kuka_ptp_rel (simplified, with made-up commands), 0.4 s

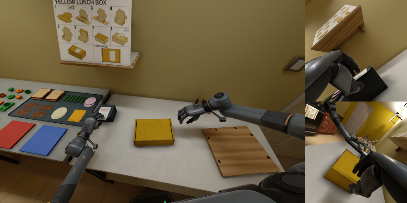R joints 29 82 -62 91 -29 52 73, 467 -256 953, 3 29 -96, 14 95 29, 29, tips 16 24 124, 26 70 124, 6 70 125, -15 70 121. L joints -3 23 -13 77 -12 22 32, 613 268 881, 75 -25 -62, -58 21 -79, 25, tips 17 -26 124, 25 -67 124, 6 -67 125, -14 -68 121. Torso joints 753. Base. Camera 129 -12 1508, 68 -10 -72, -15 -99 0

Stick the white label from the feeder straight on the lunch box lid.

R: GRIP(29.7)
L: PTP_REL {A1 0.08, A2 0.12, A3 0.01, A4 -0.18, A5 0.07, A6 0.14, A7 0.05}
L: GRIP(22.4)
L: SET_thumb({thumb_x 0.0, thumb_y -1.8, thumb_z 0.0})
L: SET_index({index_x 0.1, index_y 1.0, index_z 0.0})
L: SET_middle({middle_x 0.0, middle_y 1.8, middle_z 0.2})
L: SET_ring({ring_x 0.3, ring_y 1.7, ring_z 0.3})
